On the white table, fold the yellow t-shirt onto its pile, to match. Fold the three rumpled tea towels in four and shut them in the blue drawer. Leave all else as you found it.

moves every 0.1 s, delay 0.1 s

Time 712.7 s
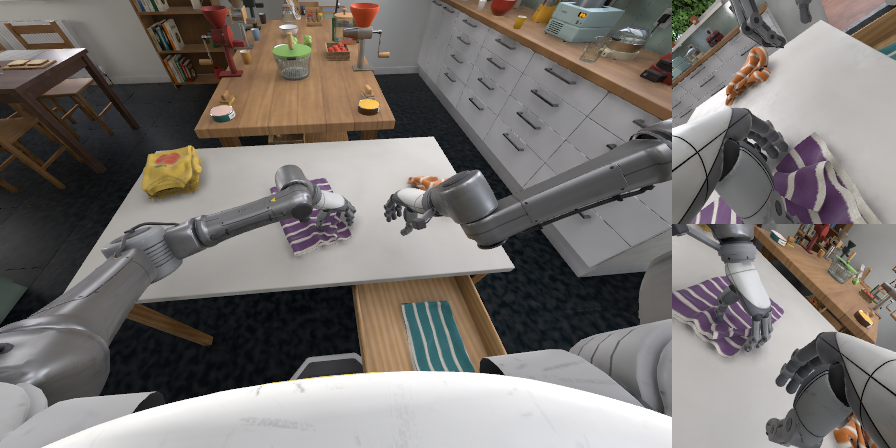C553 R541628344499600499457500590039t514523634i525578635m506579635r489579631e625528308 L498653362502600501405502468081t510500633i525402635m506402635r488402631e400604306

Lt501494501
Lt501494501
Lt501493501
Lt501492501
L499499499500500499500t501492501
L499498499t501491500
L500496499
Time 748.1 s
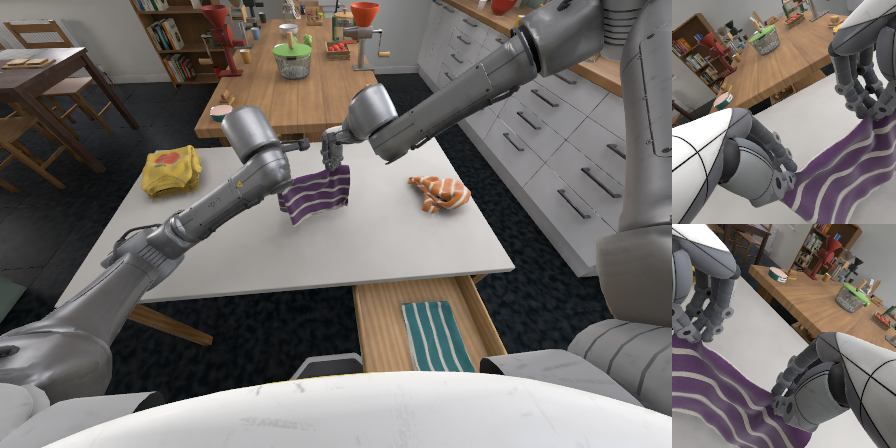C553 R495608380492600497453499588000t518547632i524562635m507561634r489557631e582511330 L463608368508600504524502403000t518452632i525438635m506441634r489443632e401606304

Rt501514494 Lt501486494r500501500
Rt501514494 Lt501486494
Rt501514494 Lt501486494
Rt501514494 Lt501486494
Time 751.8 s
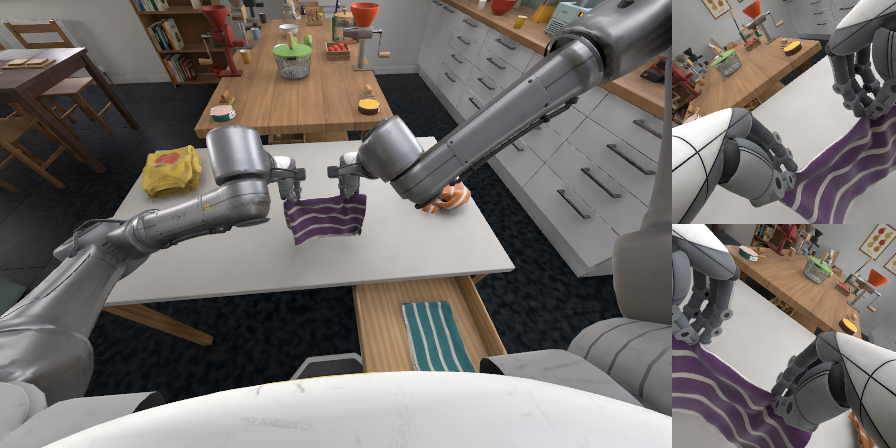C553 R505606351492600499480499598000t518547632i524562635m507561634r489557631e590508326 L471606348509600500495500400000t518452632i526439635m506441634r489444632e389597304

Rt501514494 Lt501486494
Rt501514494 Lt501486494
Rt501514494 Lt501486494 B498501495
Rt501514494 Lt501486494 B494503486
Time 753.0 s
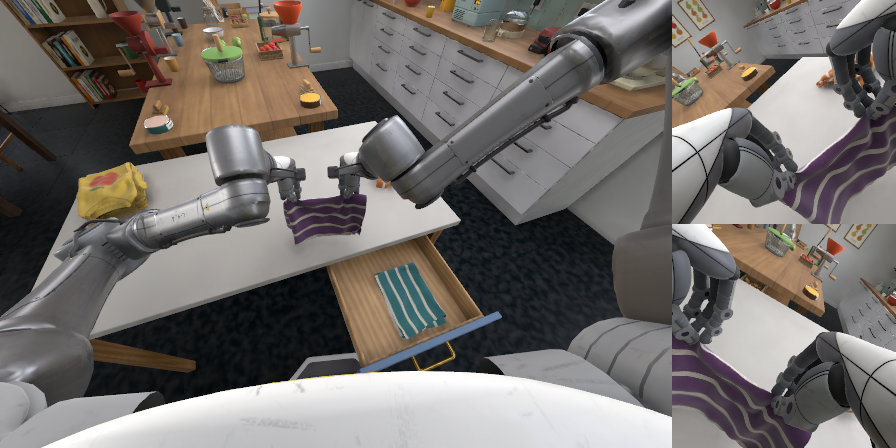C553 R505606351492600499480499598000t518547632i524562635m507561634r489557631e590508325 L471606348509600500496500400000t518452632i526439635m506441634r489444632e389597303

Rt501514494 Lt501486494 B467519420
Rt501514494 Lt501486494 B467519419
Rt501514494 Lt501486494 B467519419
Rt501514494 Lt501486494 B468519420
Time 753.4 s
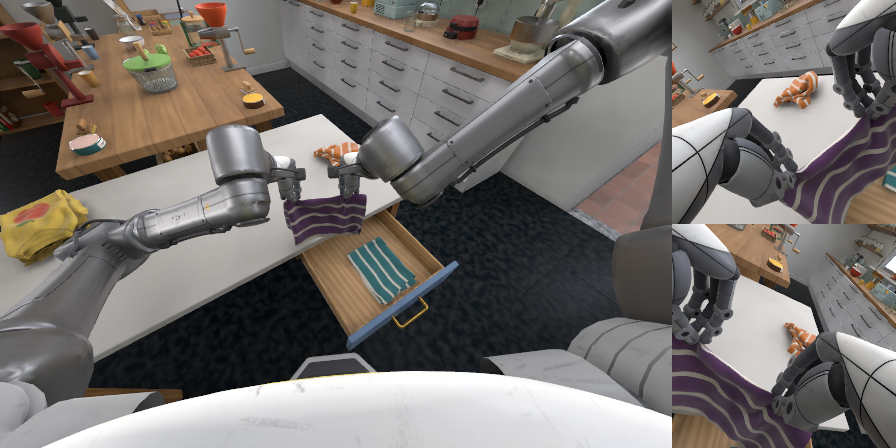C553 R505606351492600499480499598000t518547632i524562635m507561634r489557631e590508326 L471606348509600500496500400000t518452632i526439635m506441634r489444632e389597304

Rt501514494 Lt501486494 B469518424
Rt501514494 Lt501486494 B470517429
Rt501514494 Lt501486494 B473515434
Rt501514494 L500499499501500499500t501486494 B476513441
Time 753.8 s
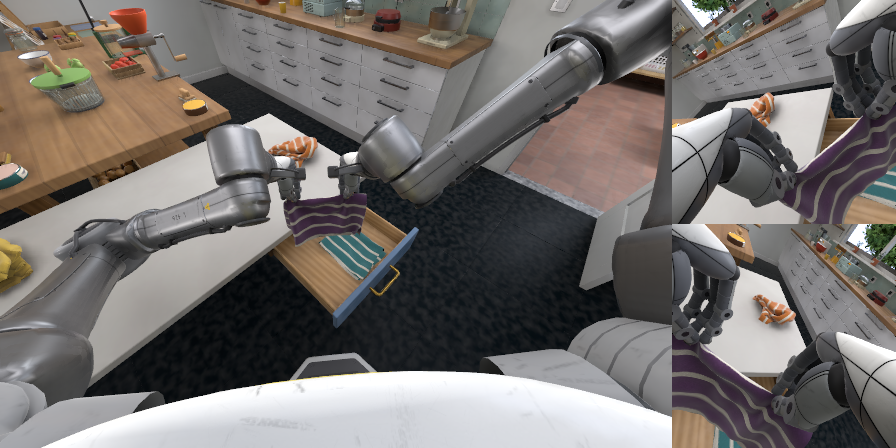C553 R505606351492600499480499598000t518547632i524562635m507561634r489557631e588508330 L471606348509600500496500400000t518452632i526439635m506441634r489444632e387597303

Rt501514494 Lt501486494 B479511450
Rt501514494 Lt501486494 B483510459
Rt501514494 Lt501486494 B487507468
Rt501514494 Lt501486494 B491504479
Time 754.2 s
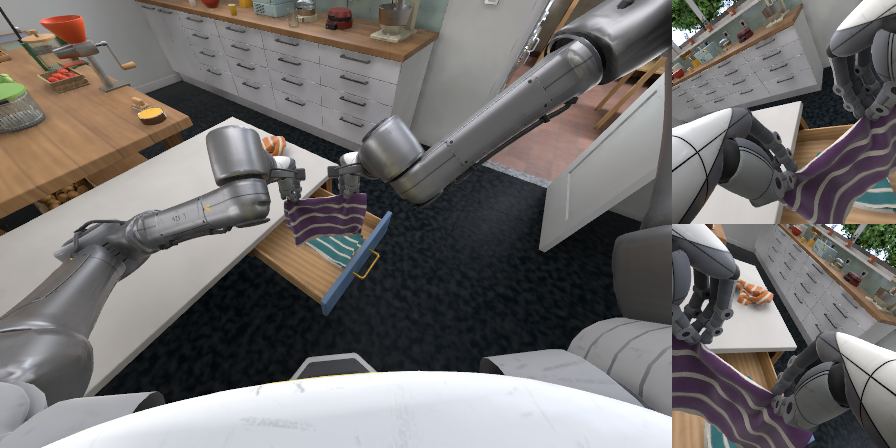C553 R505606352492600499480499598000t518547632i525562635m507561634r489557631e590508326 L471606349509600501496501400000t518452632i526439635m506441634r489444632e389597304

Rt501514494 Lt501486494 B495502490
Rt501514494 L500499499t501486494
Rt501514494 Lt501486494
Rt501514494 Lt501486494
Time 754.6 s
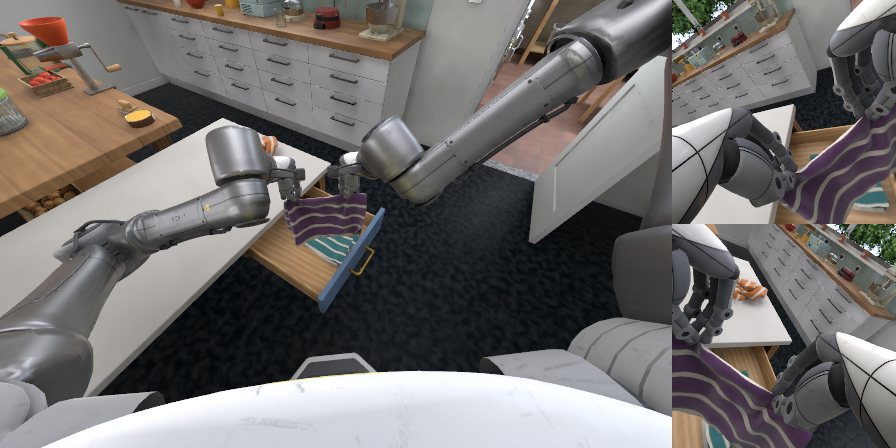C553 R505606352492600499480499598000t518547632i525562635m507561634r489557631e590508326 L471606349509600501496501400000t518452632i526439635m506441634r489444632e389597303

Rt501514494 Lt501486494
Rt501514494 Lt501486494
Rt501514494 Lt501486494
Rt501514494 Lt501486494
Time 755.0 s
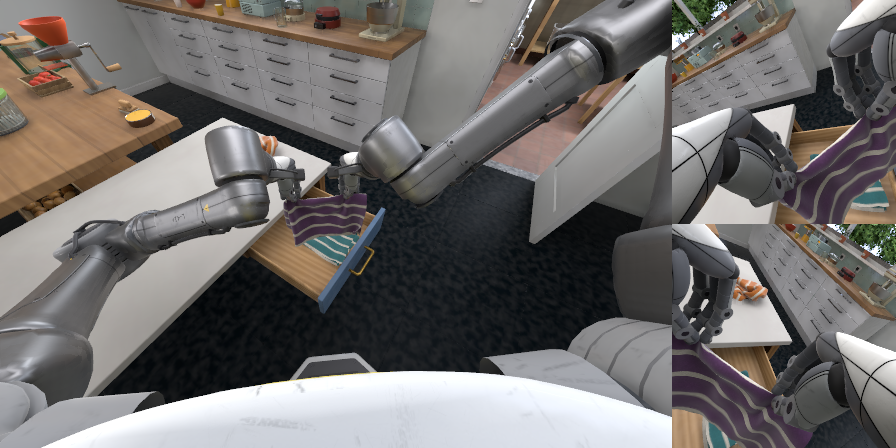C553 R505606351492600499480499598000t518547632i525562635m507561634r489557631e590508326 L471606348509600501496501400000t518452632i526439635m506441634r489444632e389597303

Rt501514494 Lt501486494
Rt501514494 Lt501486494
Rt501514494 Lt501486494
Rt501514494 Lt501486494
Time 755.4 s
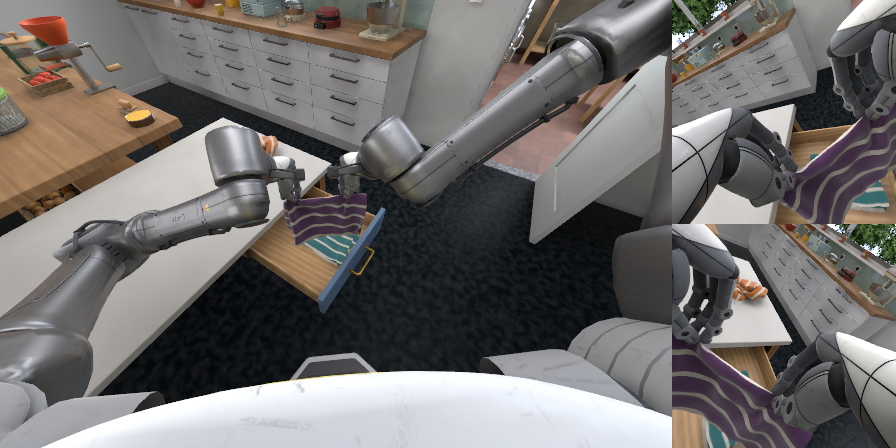C553 R505606351492600499480499598000t518547632i525562635m507561634r489557631e590508326 L471606348509600501496501400000t518452632i526439635m506441634r489444632e389597303

Rt501514494 Lt501486494
Rt501514494 Lt501486494
Rt501514494 Lt501486494
Rt501514494 Lt501486494
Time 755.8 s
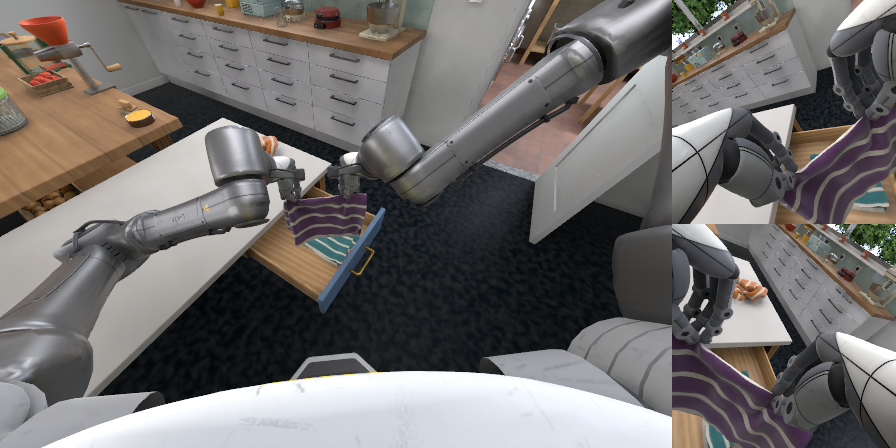C553 R505606351492600499480499598000t518547632i525562635m507561634r489557631e590508326 L471606348509600501496501400000t518452632i526439635m506441634r489444632e389597303

R499500498500501500500t501514494 L499500500500501500500t501486494
R496502497500503500500t501514494 L496502502500503500500t501486494
R492506496499506500500t501514494 L492505504499506500500t501486494
R488509496499509500500t501514494 L488509507499509500500t501486494
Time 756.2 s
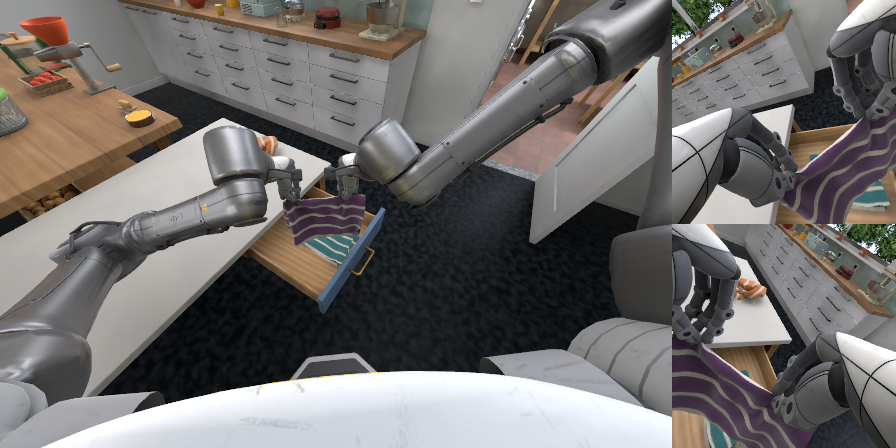C553 R503607351492600499485500599000t518547632i525562635m507561634r489557631e587509327 L469607349509600499491500400000t518452632i526439635m506441634r489444632e386597301

R486511495499511500500t501514494 L487511509499511500500t501486494
R486511494499511500500t501514494 L487512509499511500500t501486494
R487512493498511500500t501514494 L489512508498511500500t501486494
R488513493498512501500t501514494e473508510 L491512508498511500500t501486494
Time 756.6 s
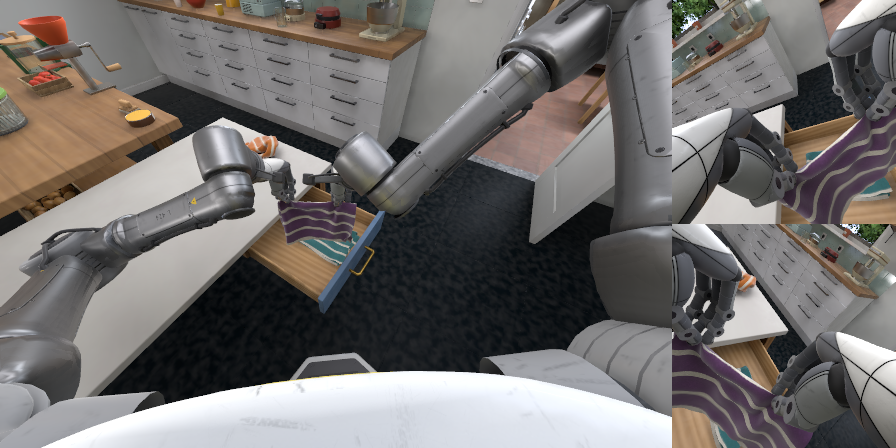C553 R498612349491600498501502600000t518548632i525562635m507561634r489557631e577513332 L465612353508600495475498403000t518452632i526439635m506441634r489444632e379596296

R489513494499512501500t501514494 L492513508499511501500t501486494
R490513494500511500500t501514494 L492513507500511501500t501486494
R490514494501510500500t501514494 L493513506501511500500t501486494
R490514494502509501500t501514494 L494514506502510500500t501486494
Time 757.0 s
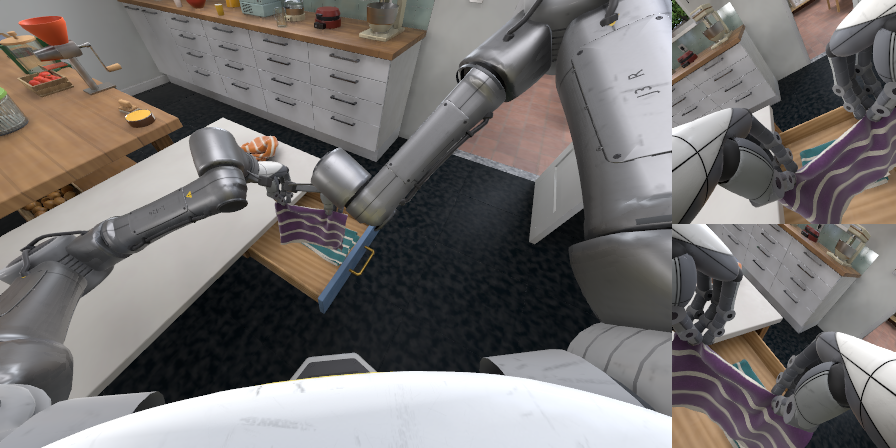C553 R493619347490599499518503598000t518548632i525562635m507561634r489557631e565517336 L461619357506600493459496409000t518452632i526439635m506441634r489444632e375595292

R490515493502509502500t501514494 L496515506502509501500t501486494
R491516492502509501500t501514494 L497516506502509501500t501486494
R492516493503509501500t501514494e482528507 L497516506503509501500t501486494
R492516494503510501500t501514494e489536508 L497516505503509501500t501486494
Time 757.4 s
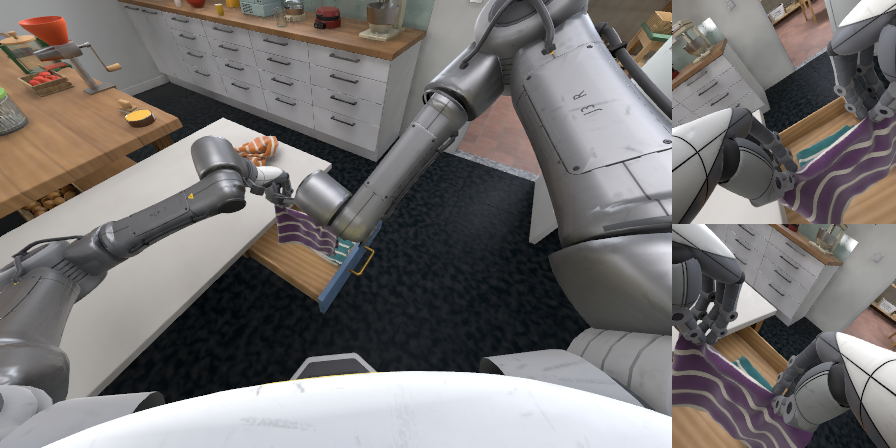C553 R489625345488599503529501596000t518548632i525562635m507561634r489557631e559523338 L459625360504600495448498415000t518452632i526439635m506441634r489444632e374596291

R494517494502510502500t501514494e494541507 L498516504503509502500t501486494
R496518496502509501500t501514494e494539505 L499516503503509501500t501486494
R498518497502507501500t501514494 L500517501502508501500t501486494
R500517498502505501500t501514494 L500517500t501486494
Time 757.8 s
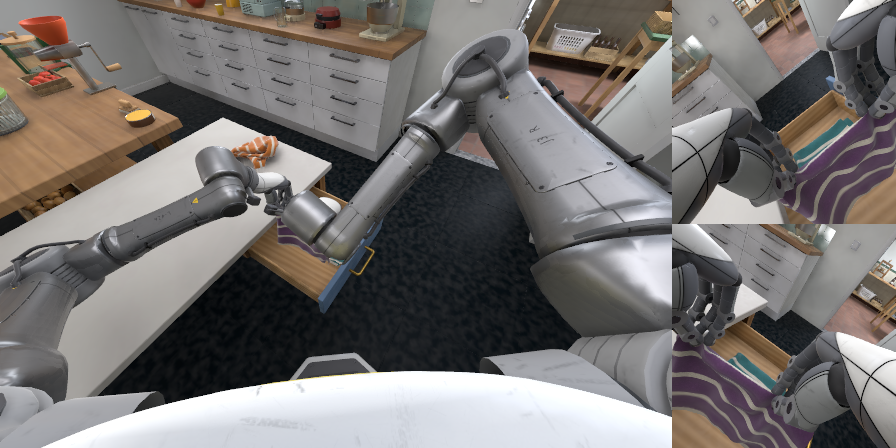C553 R486633343487599508543498590000t518548632i525562635m507561634r489557631e554542341 L458633362502600498436500423000t518451632i526439635m506441634r489444632e373597288

R501517498t501514494e502527502 L501517499501502500500t501486494
R501518499t501514494e507531500 L501517499t501486494
R501518499t501514494e506525500 L501517499t501486494
R501517499t501514494e500518499 L501516499t501486494
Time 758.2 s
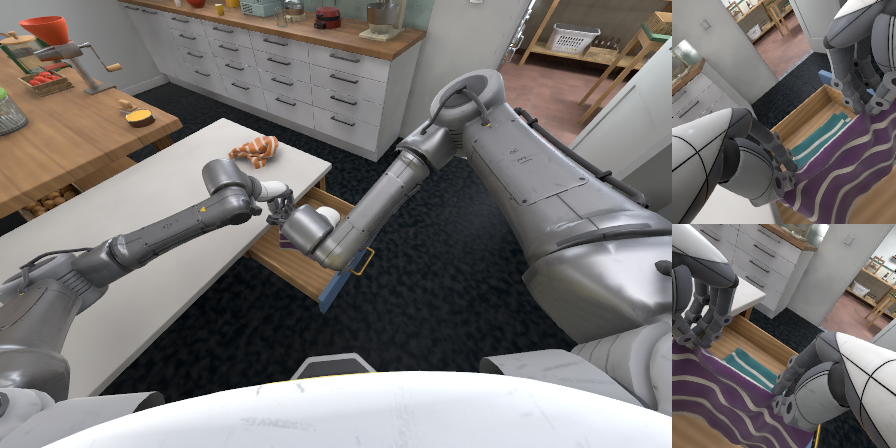C553 R486640343487599509545498589000t518548632i525562635m507561634r489557631e555551342 L458640362501600499435500424000t518451632i526439635m506441634r489444632e374600286

R501514499t501514494e500515499 L501514499t501486494
R501509499t501514494e503513499 L501510499t501486494
R501508498t501514494e505515499 L501508498t501486494
R501502500t501514494e502507499 Lt501486494m500503498
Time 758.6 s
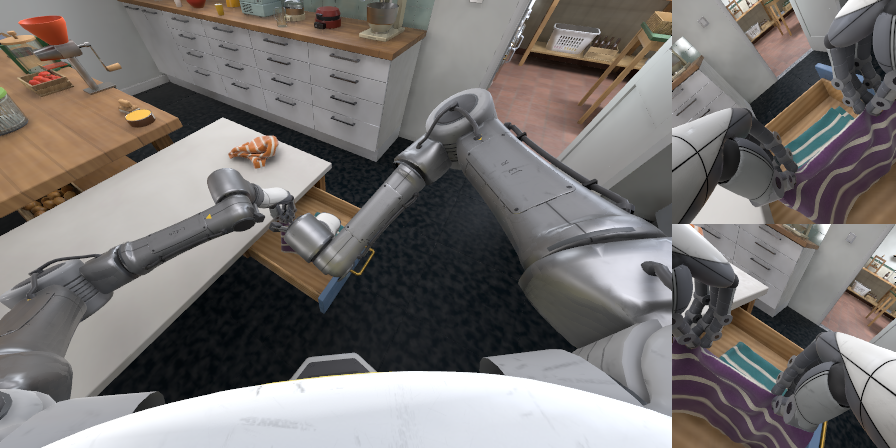C553 R486646343487599509545498589000t518548632i525562635m507561634r489557631e555559341 L458646362502600499435500424000t518451632i526439635m506441634r489444632e375604285

Rt501514494 L501500499t501486494
Rt501514494 Lt501486494
Rt501514494 Lt501486494
R501499499t501514494 Lt501486494
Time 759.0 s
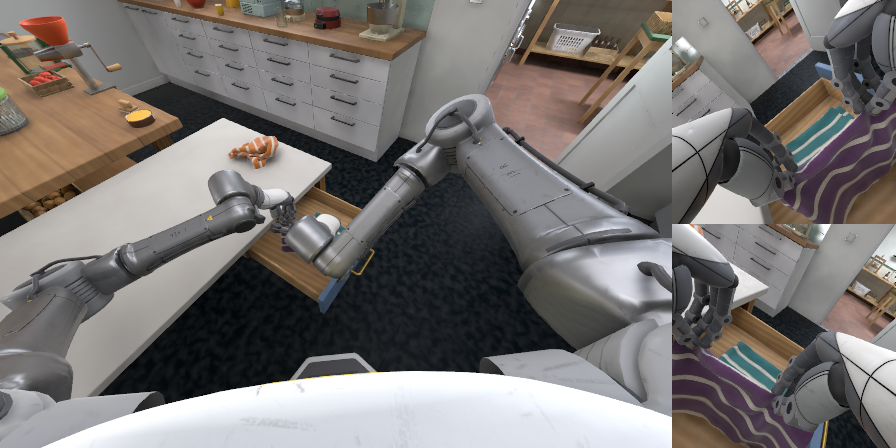C553 R486647343487599509545498589000t518548632i525562635m507561634r489557631e555559341 L458647362502600499435500424000t518451632i526439635m506441634r489444632e375604284

Rt501514494 Lt501486494
R502499499t501514494 L502499500t501486494
Rt501514494 Lt501486494
Rt501514494 L502499499t501486494
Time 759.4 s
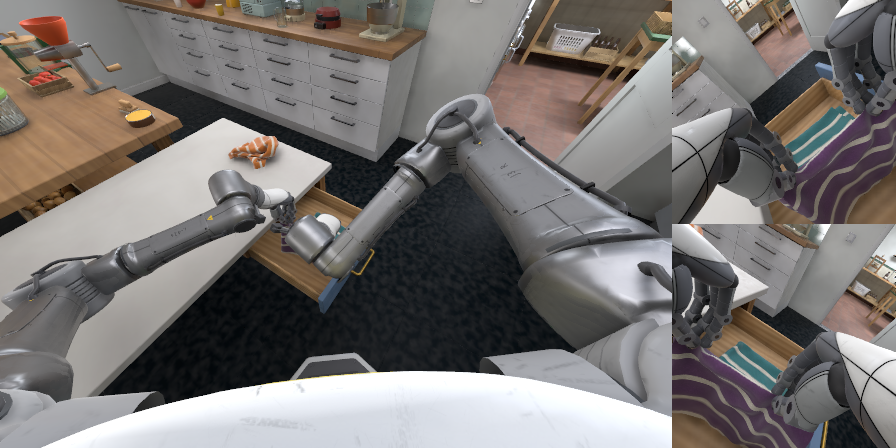C553 R487647343487599509545498589000t518548632i525562635m507561634r489557631e556559341 L458647362502600499435500424000t518451632i526439635m506441634r489444632e375604284

Rt501514494 Lt501486494
Rt501514494 Lt501486494
Rt501514494 Lt501486494
Rt501514494 Lt501486494
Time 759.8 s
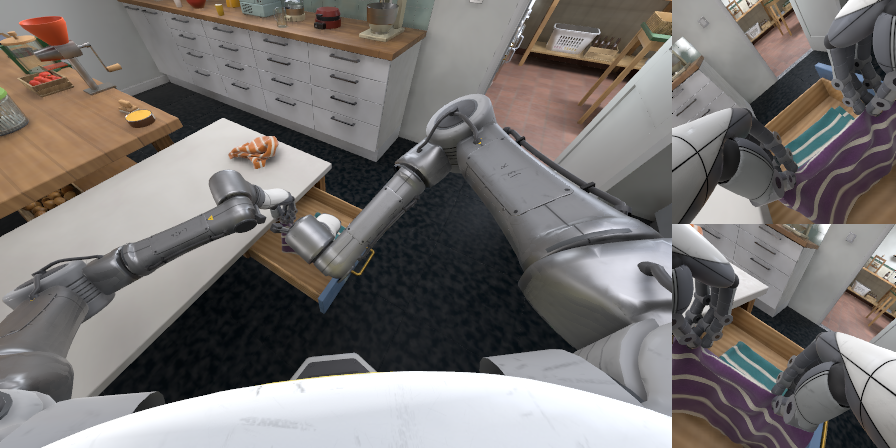C553 R487647343487599509545498589000t518548632i525562635m507561634r489557631e556559341 L458647362502600499435500424000t518451632i526439635m506441634r489444632e375604285

Rt501514494 Lt501486494
Rt501514494 Lt501486494
R502501500t501514494 L501500500t501486494
R503504502t501514494 L502503502t501486494
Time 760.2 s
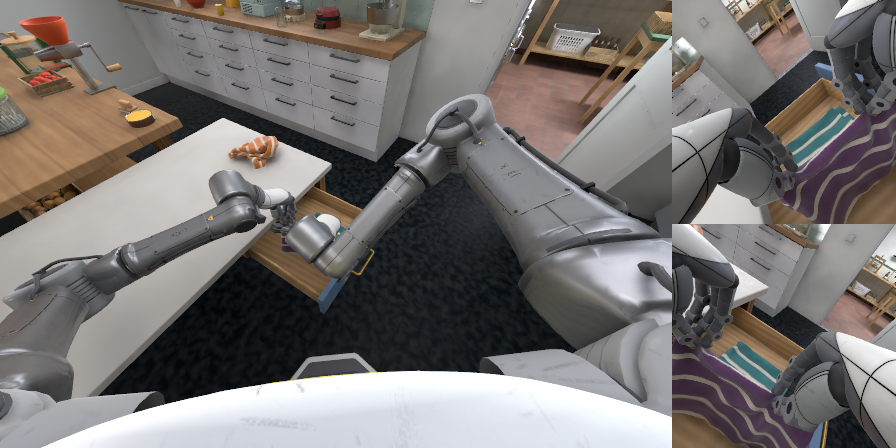C553 R487647343487599509545498589000t518548632i525562635m507561634r489557631e556559341 L458647362502600499435500424000t518451632i526439635m506441634r489444632e376604285

R504507504t501514494e507509499 L504507504t501486494
R505510506t501514494e512517498 L506510506500499500500t501486494
R507511508499500501500t501514494e515518497 L507510507t501486494
R507509509t501514494e513510498 L507508509500499501500t501486494
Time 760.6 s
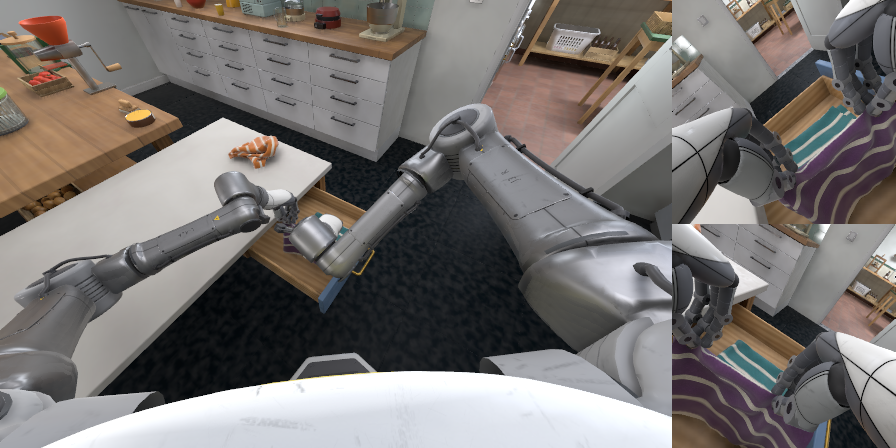C553 R488650345487599509545498589000t518548632i525562635m507561634r489557631e558563341 L460650364502600499435500424000t518451632i526439635m506441634r489444632e377605286

R508507509t501514494e512503499 L508506510500500501500t501486494
R509505510500500501500t501514494 L508506510499500501500t501486494
R509505511499500501500t501514494e514504498 L508505511t501486494
R509504512t501514494e518512496 L510504512499500501500t501486494
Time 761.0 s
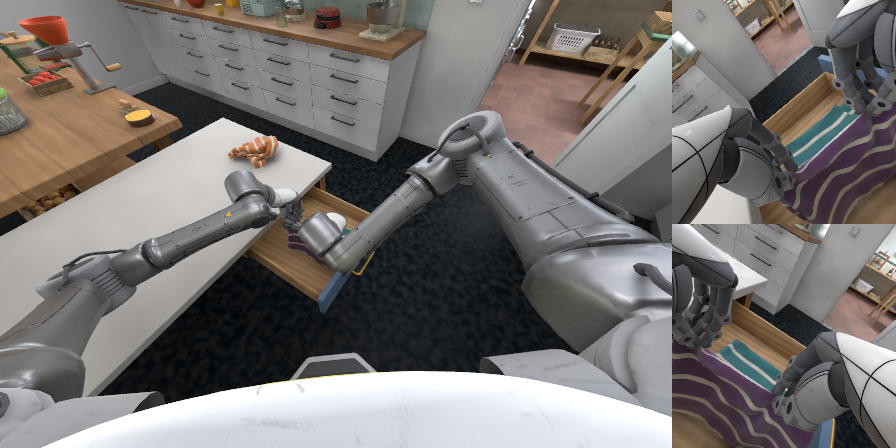C553 R491653350486599507545500589000t518548632i525562635m507561634r489557631e563566340 L462654369501600498435498424000t518451632i526439635m506441634r489444632e382607289

R510504513499500501500t501514494e519514495 L510503513t501486494
R510505512t501514494e515506497 L510504512t501486494
R509506511499500501500t501514494 L508505511499500501500t501486494
R508506510499500501500t501514494 L508506510t501486494
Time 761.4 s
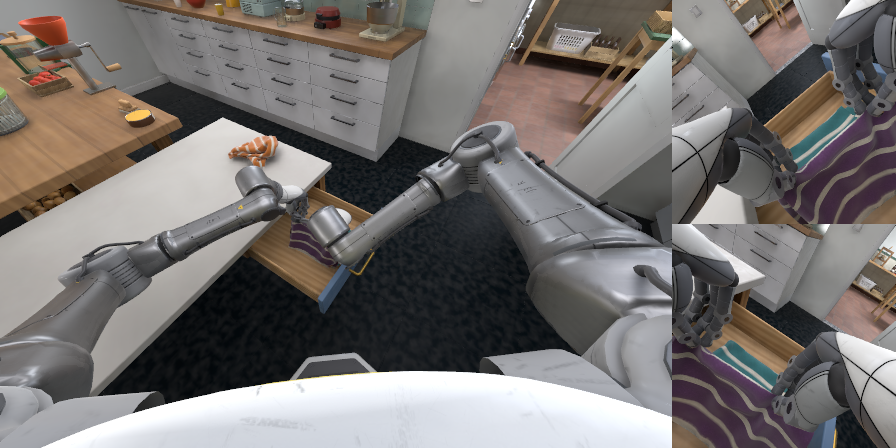C553 R495656356485599505544502590000t518548632i525562635m507561634r489557631e571569338 L467656375499600496435496424000t518451632i526439635m506441634r489444632e389607295

R508507510499500501500t501514494 L507507510499499501500t501486494
R508508510499500502500t501514494 L508508510499499501500t501486494
R507509510498500502500t501514494 L508509510499500501500t501486494
R507509510t501514494 L508509509499500501500t501486494
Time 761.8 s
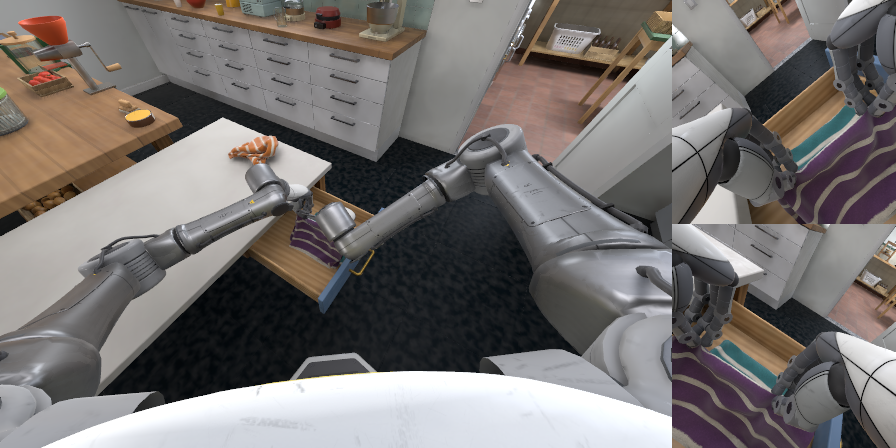C553 R498660360483599503544505589000t518548632i525562635m507561634r489557631e575571337 L470660380498600493436494424000t518451632i526439635m506441634r489444632e394607299

R508510509499500501500t501514494 L506509509499500502500t501486494
R507510508498499501500t501514494 L506510509499500502500t501486494
R507510509498499502500t501514494 L507510509498500501500t501486494
R507509510t501514494e503501499 L507510509t501486494
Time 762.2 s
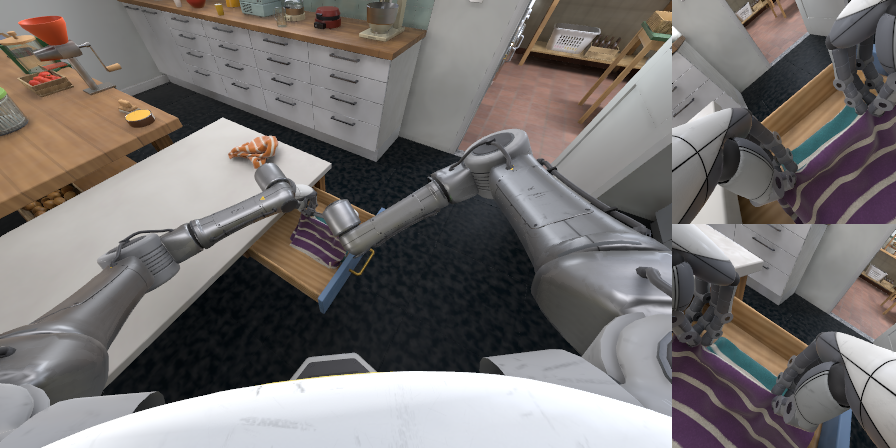C553 R501664364482598500544508590000t518548632i525562635m507561634r489557631e577572336 L472664383496600491436491424000t518451632i526439635m506441634r489444632e399607302

R507510509499500501500t501514494 L506509509499500501500t501486494
R506509509499500501500t501514494 L507510509499499501500t501486494
R507510509499500501500t501514494 L507510509499499501500t501486494
R507510509499500501500t501514494 L507510508499500501500t501486494
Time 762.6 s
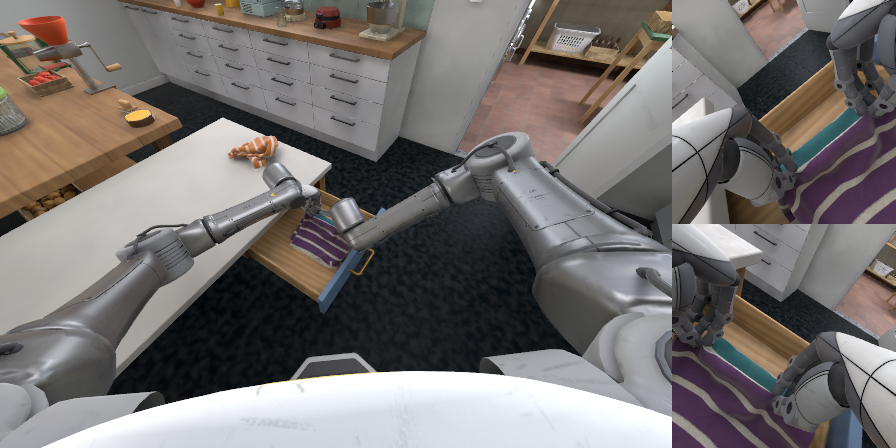C553 R503669368480598498543510590000t518548632i525562635m507561634r489557631e578573336 L475669387495599488437488424000t518451632i526439635m506441634r489444632e405607305

R507510508498500501500t501514494 L506509508499500502500t501486494
R506509509498500501500t501514494 L506510509t501486494
R506510509499500502500t501514494 L506510509499500501500t501486494
R507510508499500502500t501514494 L507509509499500501500t501486494
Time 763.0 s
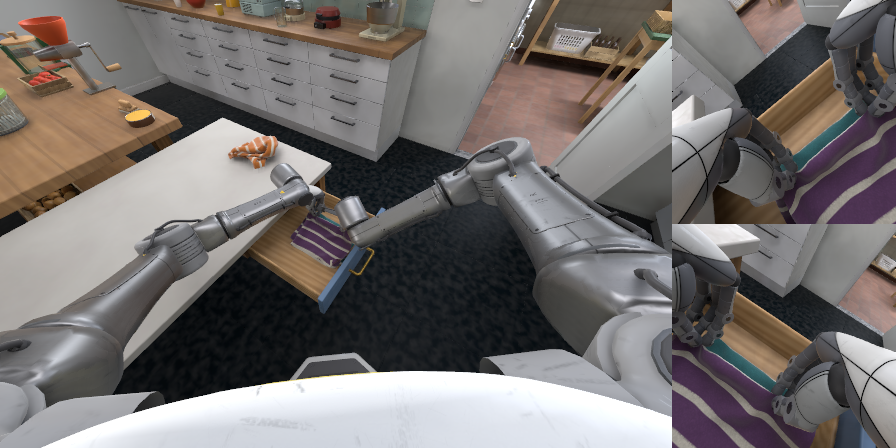C553 R506674373479598495543514589000t518548632i525562635m507561634r489557631e580575335 L477674392493599486437485424000t518451632i526439635m506441634r489444632e412607309

R508510509499500501500t501514494 L507509509499500501500t501486494
R507509510499500501500t501514494 L506509509499500501500t501486494
R506508509498500501500t501514494e498502500 L506508509499500502500t501486494
R506507508t501514494e498501500 L506507508499500502500t501486494
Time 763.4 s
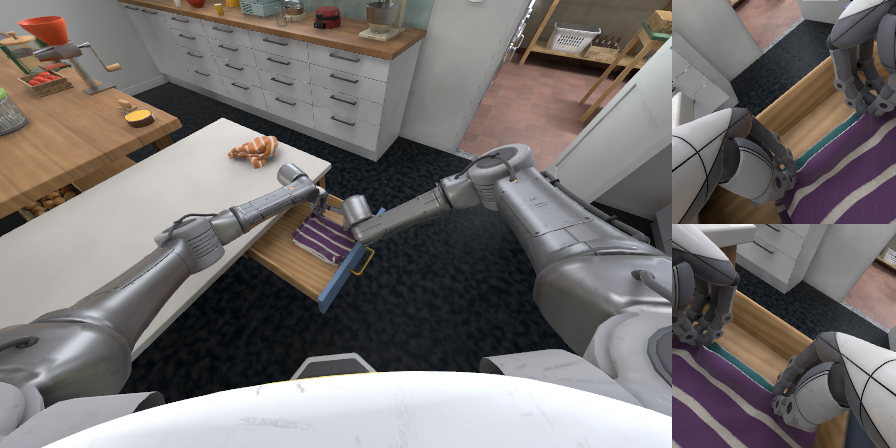C553 R509679377477597492543517589000t518548632i525562635m507561634r489557631e581577334 L480679396491598483437481425000t518451632i526439635m506441634r489444632e424605313

R505505507499500501500t501514494e498502500 L505505507499499501500t501486494
R504504505t501514494 L504504504t501486494
R503502503t501514494 L503501502500500501500t501486494
Rt501514494 Lt501486494
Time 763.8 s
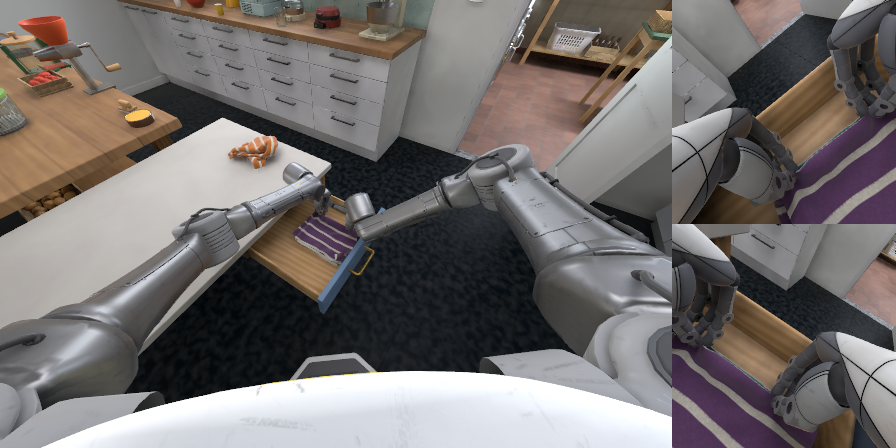C553 R511681380476597491542519589000t518548632i525562635m507561634r489557631e581578333 L482681399490598481438479424000t518451632i526439635m506441634r489444632e430603315

Rt501514494 Lt501486494
Rt501514494 Lt501486494
Rt501514494 Lt501486494
Rt501514494 Lt501486494
Rt501514494 Lt501486494
R498499499t501514494 L499499498t501486494
Rt501514494 Lt501486494
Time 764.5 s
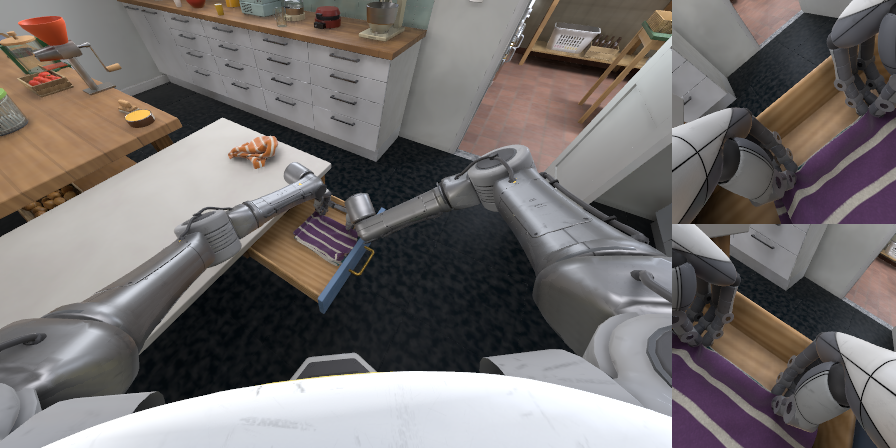C553 R511681380476597491542519589000t518548632i525562635m507561634r489557631e581578333 L482681399490598482438479424000t518451632i526439635m506441634r489444632e431603315

Rt501514494 Lt501486494
Rt501514494 Lt501486494
Rt501514494 Lt501486494
Rt501514494 L499499499500500499500t501486494
R501501499501500499500t501514494 L499500498502500498500t501486494
R501502499502501499500t501514494 L500502498503501497500t501486494
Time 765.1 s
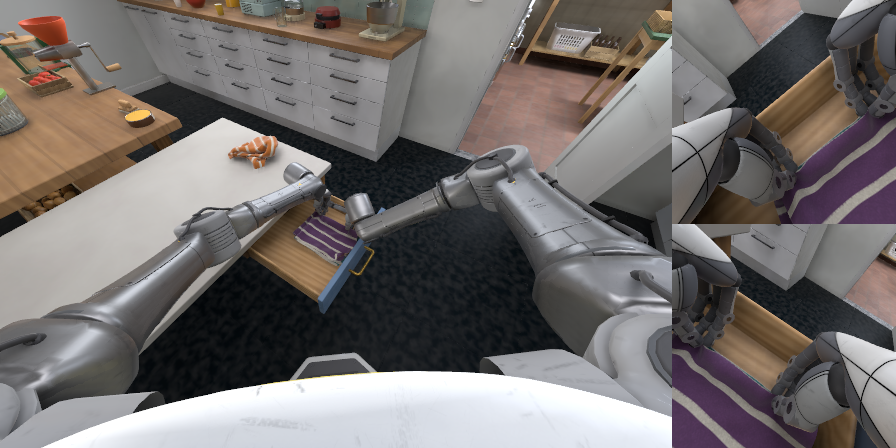C553 R511681380476597491542519589000t518548632i525562635m507561634r489557631e581578333 L482681399490598482438479425000t518451632i526439635m506441634r489444632e430603315

R500502499502501499500t501514494 Lt501486494
R500500499t501514494 Lt501486494
Rt501514494 L500499498t501486494
Rt501514494 Lt501486494
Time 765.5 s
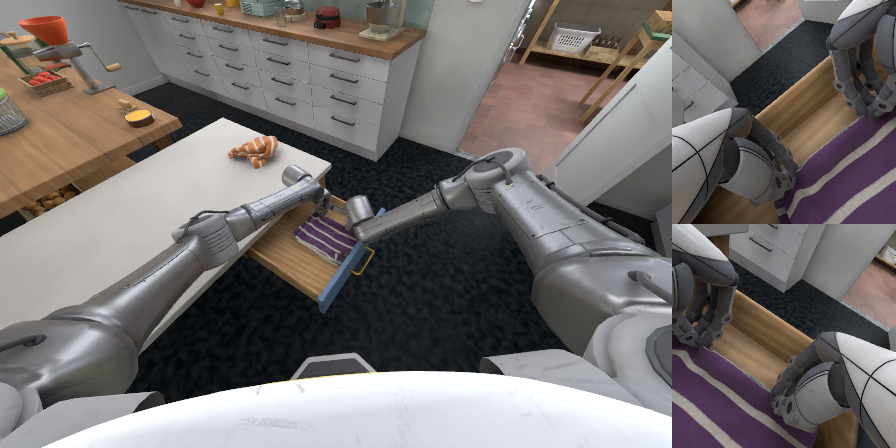C553 R511682380477597494543516589000t518548632i525562635m507561634r489557631e580579333 L482682399493598484437483425000t518451632i526439635m506441634r489444632e429605314

Rt501513494 Lt501487494
R500499500t500505497i499495497m500500499r500505500 L500499499t499495497i498506497m501498500r500495500
R501499501t498490501i500506500m500509501r500509500 L500499500t497511501i499494500m501490501r500488500
R501499501t496480502i500513500m500514501r500514500 L501498500501500500500t496522502i499486500m500485501r500484500
R501498501t496478503i500514501m500514501r500510500 L501498500t496523503i500485501m500486502r500489499
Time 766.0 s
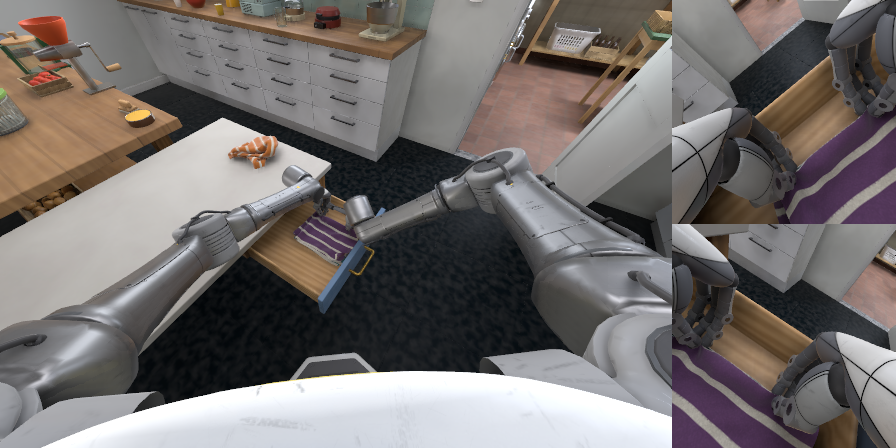C553 R511682380477597494543516589000t518546631i524562634m507562634r489561631e581579333 L482682399493598484437483425000t518453632i525439635m507438634r489440632e430605314

R501498501t498486501m500508500r500511500 L501499500t498515502m500492501r500490500
Ri500503500 L501499500t499505500i500497500
R501499501t500499500 L501499500
R501499501501499500500r500501500 L501498500
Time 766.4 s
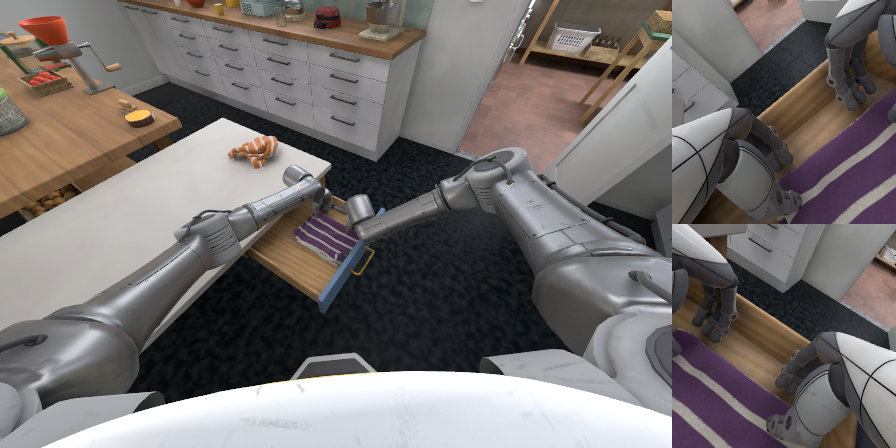C553 R512682381477597494543516589034t515526634i524576635m507576635r489575631e581579333 L483682400493599485437484424034t514475635i525424636m507425636r489425631e430604314

R501499501 L501498500
R501499500 L501498500
R501499500 L501499500
R501499501500500499500 L501499500
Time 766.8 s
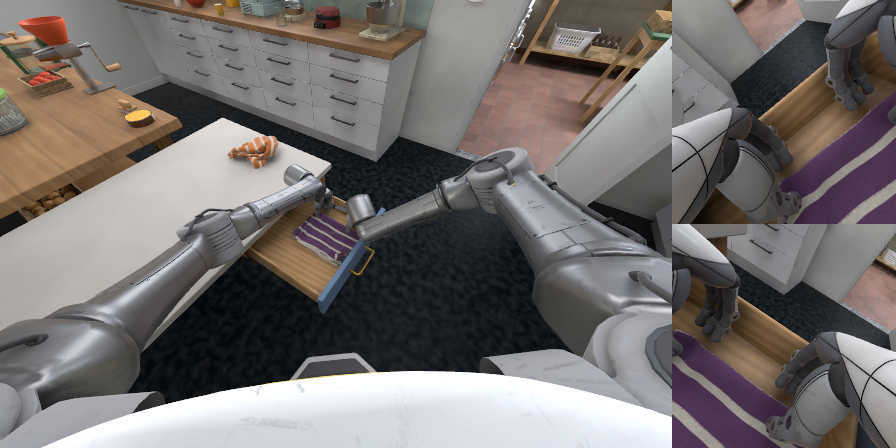C553 R512682382477597494543515589034t514526634i524576635m507576635r489576631e581579333 L484682401492599485437484424033t515474634i525425635m507425636r489424632e432604315

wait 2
Lm500499500
Lm500498500
R500498499 L500498499
R500494499501500500500m500501501 L500493498501500500500
